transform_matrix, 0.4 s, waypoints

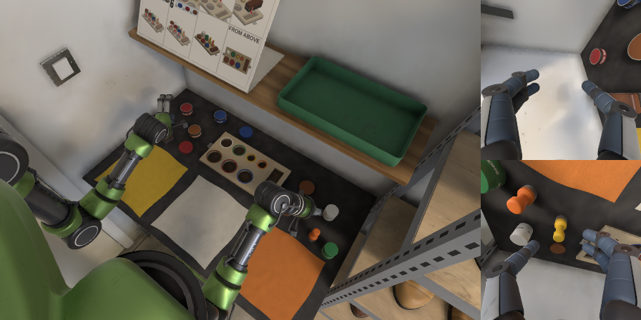R 536 -258 109, 34 3 -94, -40 91 -12, 67, tips 0 -43 145, 12 41 147, -12 41 147. L 564 321 182, 79 56 -26, -19 -19 -96, 66, tips 0 42 145, 12 -41 147, -12 -41 147. Base. Camera 131 -308 991, 43 30 -85, 59 -80 1
right matrix: -0.852 -0.398 0.339 0.536 -0.414 0.910 0.029 -0.258 -0.320 -0.116 -0.940 0.109; gripper: 0.067; thumb: 0.000 -0.043 0.145; index: 0.012 0.041 0.147; middle: -0.012 0.041 0.147
left matrix: 0.590 -0.188 0.785 0.564 -0.806 -0.190 0.560 0.321 0.044 -0.964 -0.264 0.182; gripper: 0.066; thumb: 0.000 0.042 0.145; index: 0.012 -0.041 0.147; middle: -0.012 -0.041 0.147
base: 0.000 0.000 0.000

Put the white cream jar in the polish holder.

right matrix: -0.825 -0.498 0.267 0.554 -0.510 0.860 0.025 -0.276 -0.242 -0.116 -0.963 0.108; gripper: 0.068; index: 0.012 0.043 0.147; middle: -0.012 0.043 0.147
left matrix: 0.799 0.044 0.599 0.556 -0.496 -0.515 0.700 0.359 0.339 -0.856 -0.390 0.165
